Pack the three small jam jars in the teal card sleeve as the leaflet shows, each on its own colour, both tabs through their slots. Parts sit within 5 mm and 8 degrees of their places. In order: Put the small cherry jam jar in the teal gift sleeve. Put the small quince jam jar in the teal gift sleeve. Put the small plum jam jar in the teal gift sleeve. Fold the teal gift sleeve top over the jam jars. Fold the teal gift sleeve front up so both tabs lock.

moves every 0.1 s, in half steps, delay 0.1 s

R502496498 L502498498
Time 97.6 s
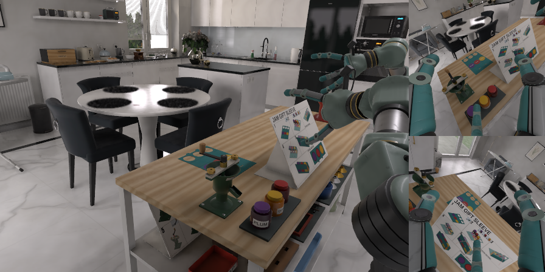C521 R610536513412539526528500596142t500418647i571541647m429541647e710553529 L571551433470536588588475540142t500582647i571459647m429459647e560553322

R502492498 L502492498
R502478498e496482500 L502478498e500484500
R501460496e492468501 L502460498e500466502
R501446496e490456501 L502446498e500454502
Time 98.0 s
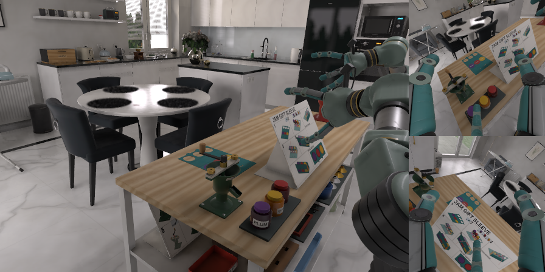C521 R610533513412539526528500596142t500418647i571541647m429541647e709550529 L571548433470536588588475540142t500582647i571459647m429459647e560550322

R501448496e492456501 L501450496e500458502
R502454498e496460500 L501456496e500462500
R500462498e496464500 L502462498e498468498
R502458498e498460500 L502458498e500462500
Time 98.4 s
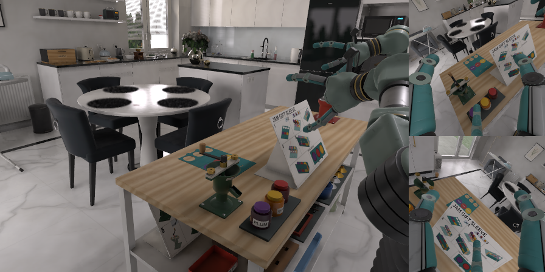C521 R610525513412539526528500596142t500418647i571541647m429541647e709544529 L571540433470536588588475540142t500582647i571459647m429459647e560544322

R501460496e498462500 L502460498e498466502
R502466498e504462500 L502466498e498468498
R502480498
hold
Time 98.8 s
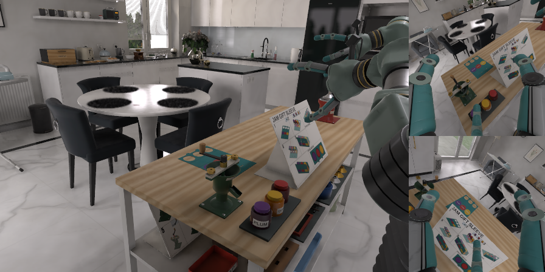C521 R610519513412539526528500596142t500418647i571541647m429541647e709537529 L571534433470536588588475540142t500582647i571459647m429459647e560537322

hold
hold
hold
hold
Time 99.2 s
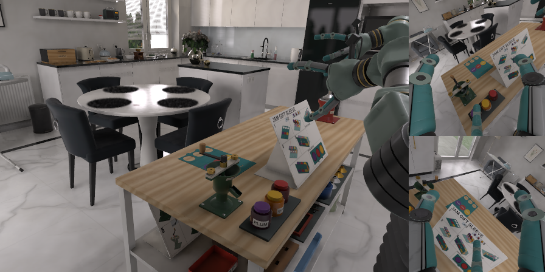C521 R610519513412539526528500596142t500418647i571541647m429541647e710536529 L571534433470536588588475540142t500582647i571459647m429459647e560536322

B500499501
B503496508
B508491522
B513485536
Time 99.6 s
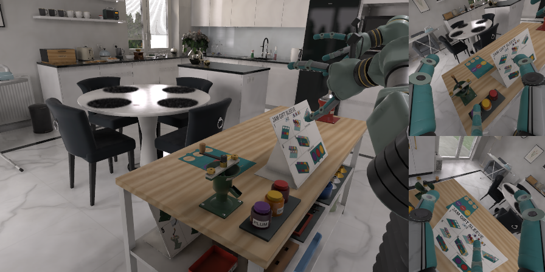C521 R608519513411539525527500596142t500418647i571541647m429541647e709536530 L570533432468536588587475542142t500582647i571459647m429459647e560536322

B518479549
R499500504 B522474559
B525471567
B527470572
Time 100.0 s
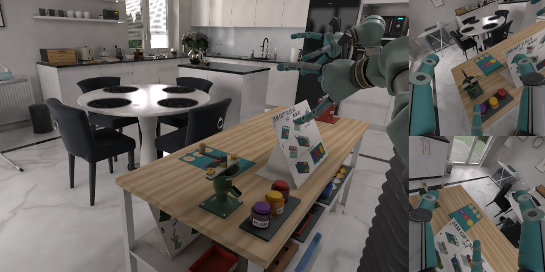C521 R585519512409539511512500599142t500418647i571541647m429541647e685536543 L560534427455536582580475555142t500582647i571459647m429459647e567536316

B528470575
B527470573
B526471569
B523474561
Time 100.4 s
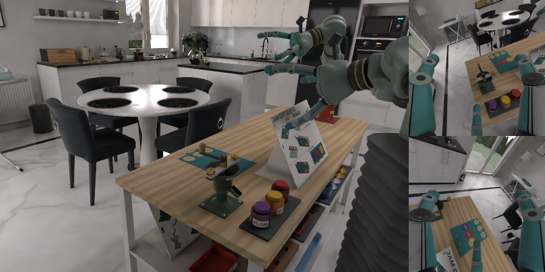C521 R555519505408539491490500599142t500418647i571541647m429541647e646536557 L549534416439536570566475571142t500582647i571459647m429459647e580536309

B519479551
B514484539
B509489525
L507496493
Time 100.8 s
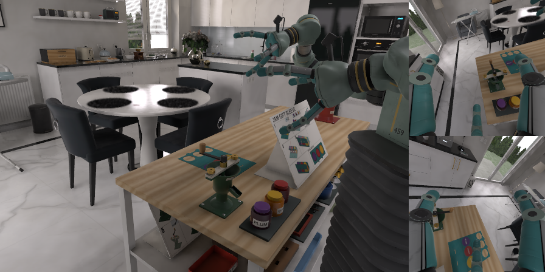C521 R536519497411539478476500597142t500418647i571541647m429541647e616536561 L543534408429536561556475579142t500582647i571459647m429459647e590536306

hold
hold
hold
hold
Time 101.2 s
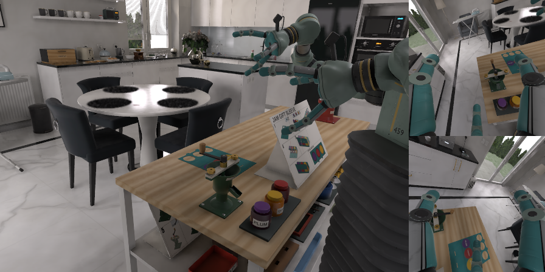C521 R536518496411539477475500597142t500418647i571541647m429541647e613536561 L544533407429536560555475580142t500582647i571459647m429459647e591536306

hold
hold
hold
hold
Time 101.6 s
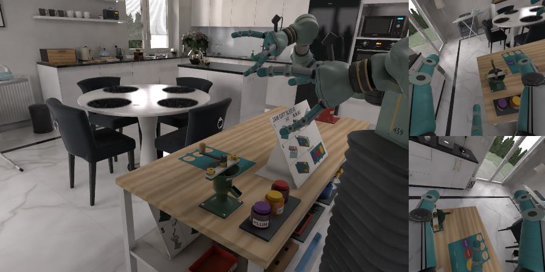C521 R535519496411539477475500597142t500418647i571541647m429541647e613536561 L543534408429536560555475580142t500582647i571459647m429459647e591536306

hold
hold
hold
hold
Re504490500
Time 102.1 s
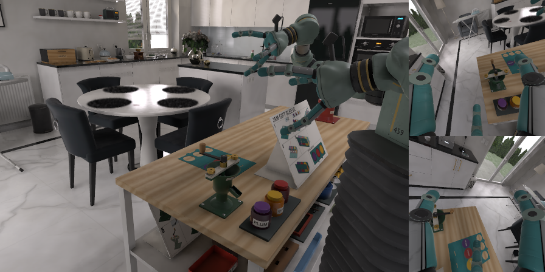C521 R535519496411539477475500597142t500418647i571541647m429541647e613536561 L543534407429536560555475580142t500582647i571459647m429459647e591536306

Re513484504
Re519476506
Re519474504
Re519478506
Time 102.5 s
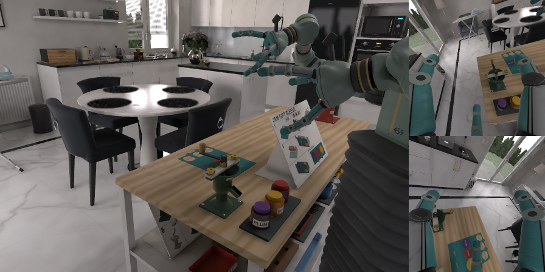C521 R535519496411539477475500597142t500418647i571541647m429541647e615533562 L543534407429536560555475580142t500582647i571459647m429459647e591536306

Re517480504
Re514480502
Re515482504
Re512480500
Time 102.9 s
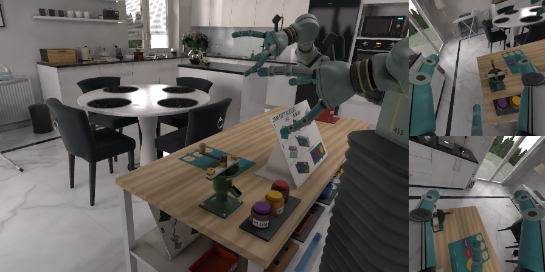C521 R535519496411539477475500597142t500418647i571541647m429541647e620528563 L543534407429536560555475580142t500582647i571459647m429459647e591536306

Re512480500
Re512480500
Re512480500
Re512480500
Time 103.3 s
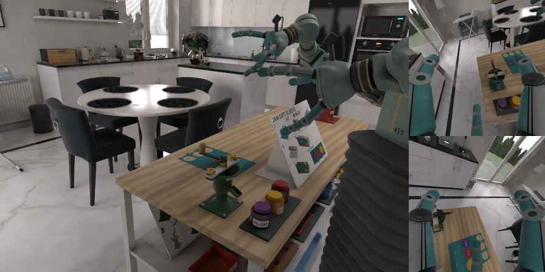C521 R535519496411539477475500597142t500418647i571541647m429541647e622526563 L543534407429536560555475580142t500582647i571459647m429459647e591536306

Re514478500
Re514476498
Re514476498
Re512478499
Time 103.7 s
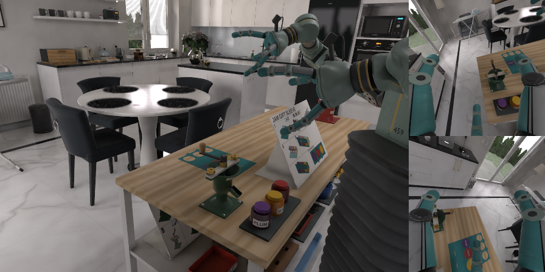C521 R535519496411539477475500597142t500418647i571541647m429541647e625522563 L543534407429536560555475580142t500582647i571459647m429459647e591536306

Re512476497
hold
hold
hold
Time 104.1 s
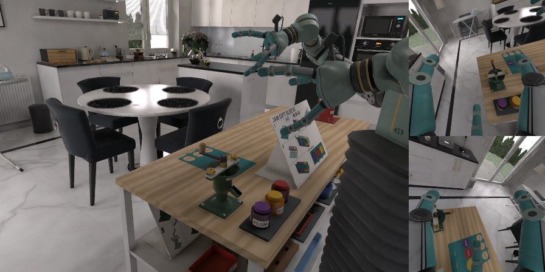C521 R535519496411539477475500597142t500418647i571541647m429541647e627518563 L543534407429536560555475580142t500582647i571459647m429459647e591536306

hold
R509516493505500493500t500507500i494496500m506496500
R516536486510502487500t500512500i490494500m510494500
R525562475515502478500t500511500i490494500m510494500e470488488
R530578468519504471500t500509499i491495499m509495499e462480483
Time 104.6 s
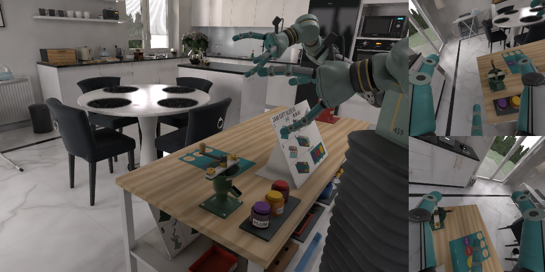C521 R536522495412543479475498597134t500425647i565537647m435537647e627517563 L543534408429536560555475580142t500582647i571459647m429459647e591536306

R534590464522502467500t500506500i491495500m509495500
R536594463524502465500t500505500i490495500m510495500
R536598463524502465500t500506500i490494500m510494500
R537600461524502463500t500507500i490494500m510494500
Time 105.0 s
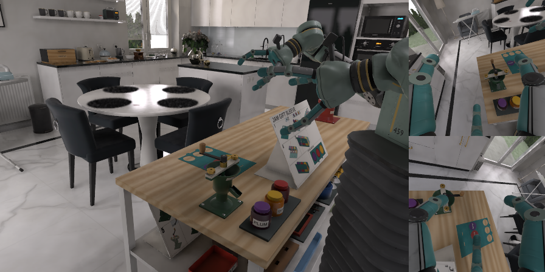C521 R543541489424564488476489596107t500435647i552530647m448530647e618511558 L543534407429536560555475580142t500582647i571459647m429459647e591536306

R537604461521500461500t500508500i490494500m510494500
R537606461517500462500t500508500i491495500m509495500e427466447
R537606461515498460500t500508500i496498500m504498500
R537606461511498460500t500508500i497498500m503498500
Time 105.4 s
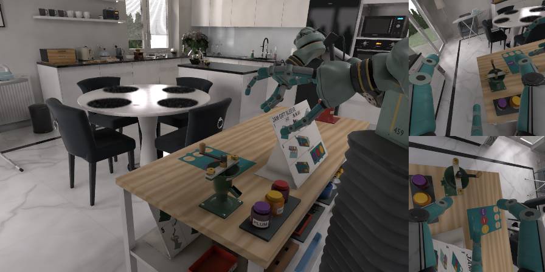C521 R549558483439579497473483595086t500444647i542524647m458524647e608506551 L543534407429536560555475580142t500582647i571459647m429459647e591536306

R537606461509496461500t500508500
R538608463505496461500t500501500i493496499m507496499
R538608463503494459500t500510499i482490496m518490496
R536608463501494460500t500503500i497498500m503498500
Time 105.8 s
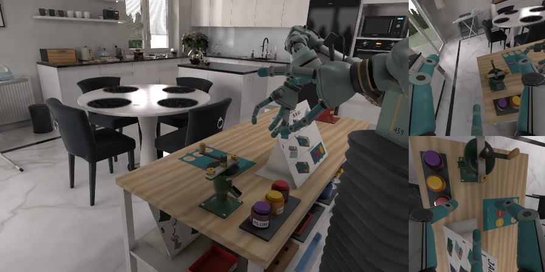C521 R557582476463593502467485593072t500452647i536521646m464521646e591508540 L543534407429536560555475580142t500582647i571459647m429459647e591536306

R538608463499494460500i505503501m495503501e434550456
R538606463499494462500
R538602463498496468500
R538594463499496472500
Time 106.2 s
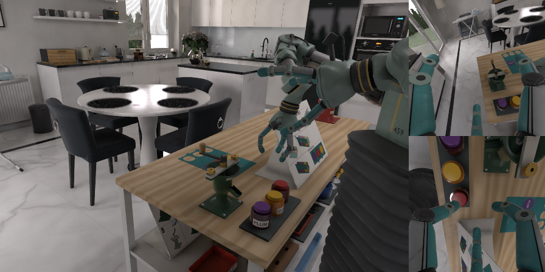C521 R563599470485599501461493592069t500456647i536521647m464521647e582515533 L543534407429536560555475580142t500582647i571459647m429459647e591536306

R532574470498498480500
R525552477498498486500
R515526488
hold
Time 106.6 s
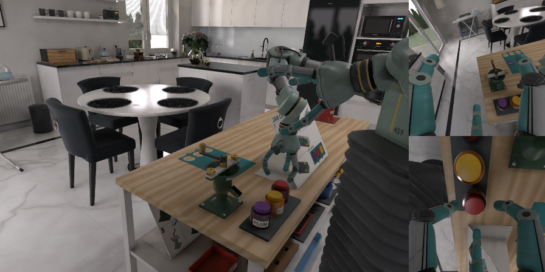C521 R569615463500600500459500591072t500456647i538522647m462522647e573526526 L543534407429536560555475580142t500582647i571459647m429459647e591536306

hold
R502498500
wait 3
R504496500
hold
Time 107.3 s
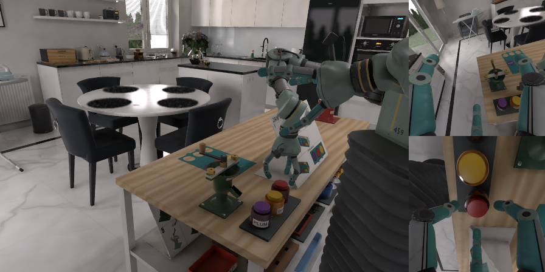C521 R569616463500600500459500591072t500456647i538522647m462522647e573527526 L543534407429536560555475580142t500582647i571459647m429459647e591536306

hold
hold
R502508502t500504500i496498500m504498500
R500520502t500505500
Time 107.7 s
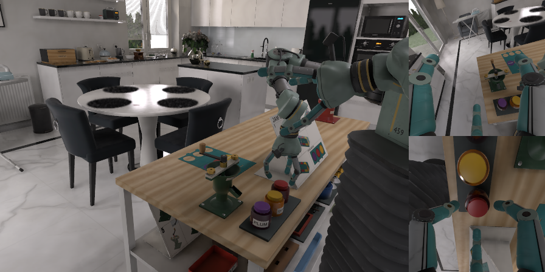C521 R570616463500600500459500591072t500456647i538522647m462522647e573526526 L543534407429536560555475580142t500582647i571459647m429459647e591536306

R500530502t500505500i495497500m505497500
R500530502t500505500i495497500m505497500
R500526500t500505500i495497500m505497500
R500518500t500505500i495497500m505497500
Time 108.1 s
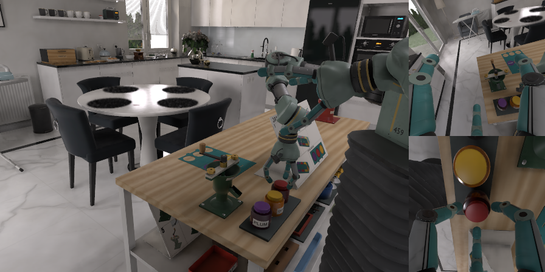C521 R569621463500600500459500591059t500462647i532519647m468519647e572530526 L543534407429536560555475580142t500582647i571459647m429459647e591536306

R502510500t500505500i495497500m505497500
Rt500505500i495497500m505497500 L504498500
Rt500505500i495497500m505497500 L503500494503496494500
Rt500505500i495497500m505497500 L504504485506492487500
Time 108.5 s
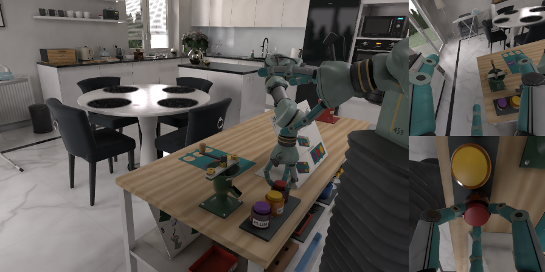C521 R569623463500600500459500591047t500468647i527515647m473516647e572532525 L543534407429536560555475580142t500582647i571459647m429459647e591536306

Rt500503499i496498499m504498499 L505508475511486478500
Rt500509497i488493495m512493495 L506510467515480472500
Rt500515494i481489491m519489491 L505512463516476468500
R502496500t500517493i479488489m521488489 L505512461518474467500
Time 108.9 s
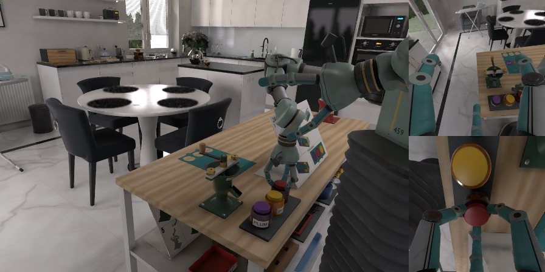C521 R569623463500600500459500591043t500470647i525515647m475515647e572532525 L543536402429542556543462582142t500582647i571459647m429459647e592536305

R502484500 L505514461518474467500
R500468502m520488490 L507514461518474467500
R499444504500502500500i480488490 L507514461516472470500
R493426509500508500500 L507514463516470470500
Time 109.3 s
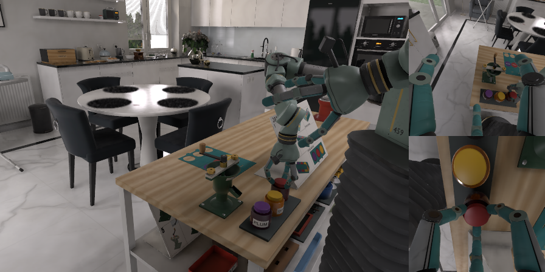C521 R569619464500600500459500591042t500471646i525514646m475514646e573529526 L544540394430552549516445582142t500582647i571459647m429459647e595536302

R477428525500520500500 L505512463517470472500
R461442543500532500500 L505512463517470472500
R448460555500540500500 L505514463517468474500
R445468557500544500500 L505514463517466474500
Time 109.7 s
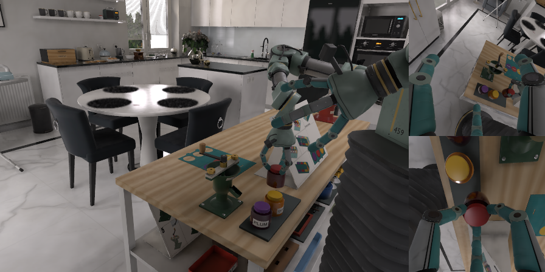C521 R564609469500600500472500596042t500471646i525514646m475514646e577523531 L545542387431559542493436577142t500582647i571459647m429459647e597536300

R445472559500546500500 L505514461515466474500
R445470559502546502500e525488525 L505514461515466476500
R445472559502544502500e520488518 L505514461515464478500
R447474559502544500500 L507514461515464478500
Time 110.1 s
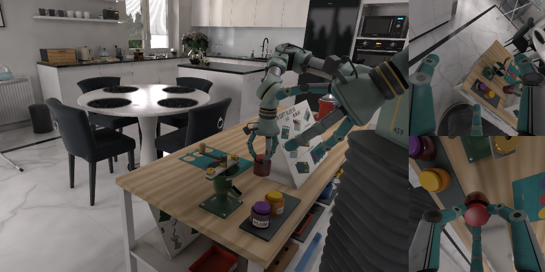C521 R553604480500600500501500600042t500471646i525514646m475514646e583522538 L545545380433566534467432566142t500582647i571459647m429459647e599536298

R451480561500544500500 L507514461515464478500
R454486564500546500500 L505514461514464480500
R458496570500546502500 L505514461514462482500
R463504573500544502500 L505514461514460482500
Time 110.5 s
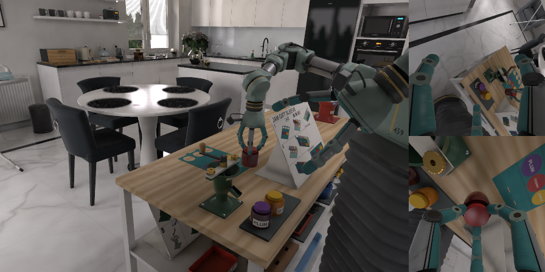C521 R543602493500600500532500595042t500471646i525514646m475514646e588522543 L546549372435572524442433546142t500582647i571459647m429459647e601536297

R469510574502544500500 L505514461514460484500
R469510574502544500500 L505514461514460484500
R469512574502544500500 L505514461512460486500
R469512574500544502500 L505514461512458486500
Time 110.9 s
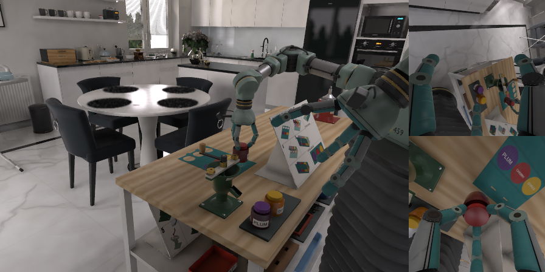C521 R537604507501600500557499582042t500471646i525514646m475514646e591525546 L547552365438577515426436523142t500582647i571459647m429459647e603536295

R469512576500544502500 L507514461513458488500
R469512576500546502500 L505514461513458488500
R471514576502546500500 L507514461511458491500
R469512574502544500500 L505514461511458491500
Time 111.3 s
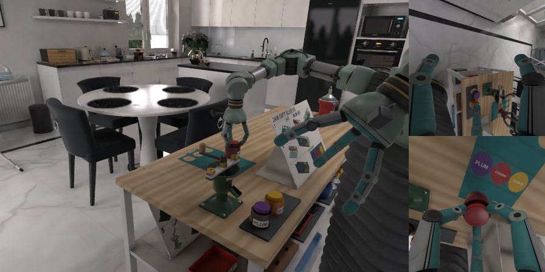C521 R531608521501600500578500562042t500471646i525514646m475514646e593529548 L547556357441581505419441497142t500582647i571459647m429459647e604536294

R469512574502544502500 L505514461511456493500
R469514572500542502500 L505514459511456495500
R472524570500538502500 L505514461510458497500
R476534564500530500500 L505514463508462497500
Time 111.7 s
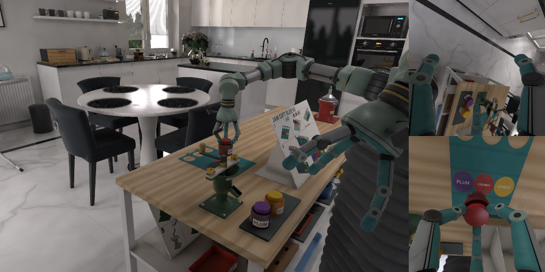C521 R525611533500600500591500542042t500471646i525514646m475514646e592531548 L548558351444583496421445474142t500582647i571459647m429459647e606536294

R484536546502518500500m521489491 L504510471506468497500e504494498
R490532530502508502500 L505508477506476499500e506490499
R496518513 L504502487504486500500e504488500
R501504506500502502500 Le500498500
